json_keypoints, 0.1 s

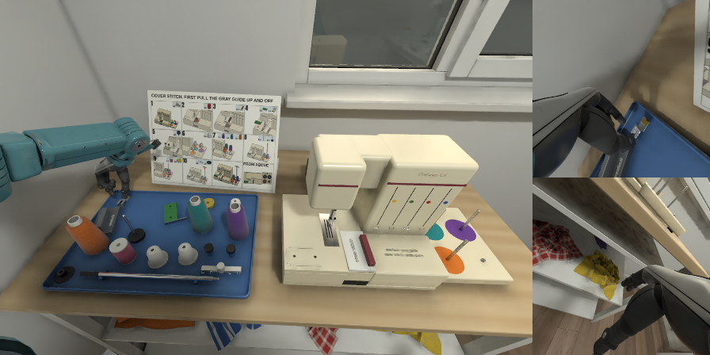R 341 -361 678, 0 0 -100, 100 0 0, 96, tips 15 -12 123, 21 106 124, 4 106 125. L 430 619 848, -24 -4 -97, 16 -99 0, 14, tips 15 -26 124, 15 -68 126, 6 -44 74. Base. Head 22 42. Camera 160 31 1333, 69 28 -67, 38 -93 0
{"right": {"points": [341.2, -360.8, 798.0, 283.2, -361.0, 678.0, 399.2, -360.9, 678.0], "thumb": [15.0, -12.0, 123.1], "index": [21.2, 105.6, 124.2], "middle": [4.0, 106.3, 125.3]}, "left": {"points": [458.9, 623.7, 964.6, 432.7, 602.2, 848.2, 427.1, 636.2, 848.3], "thumb": [15.0, -26.3, 124.3], "index": [15.2, -67.7, 125.6], "middle": [6.4, -43.7, 74.2]}, "base": [0.0, 0.0, 0.000], "head": [0.386, 0.730]}

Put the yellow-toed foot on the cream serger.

{"right": {"points": [341.1, -360.6, 797.9, 283.1, -360.7, 677.9, 399.1, -360.6, 677.9]}, "left": {"points": [458.3, 626.2, 957.6, 433.5, 602.8, 841.2, 425.6, 636.9, 841.3], "thumb": [14.9, -26.1, 124.6], "index": [15.1, -68.5, 126.0], "middle": [6.3, -43.6, 73.6]}, "base": [0.3, -0.1, 0.000]}
